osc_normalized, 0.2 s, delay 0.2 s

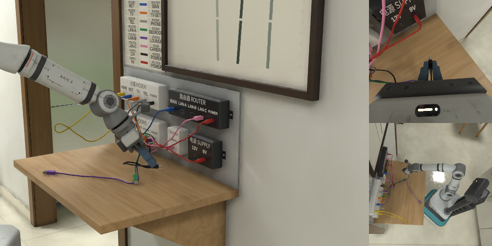R 568 211 84, 58 12 -81, 19 -98 0, 10. Base. Camera 754 -1305 564, -6 97 -23, 100 6 0

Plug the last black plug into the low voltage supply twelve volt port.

[0.036, 0.046, -0.009, 0.016, -0.057, 0.200, 1.00, 0.000, 0.000, 0.000]
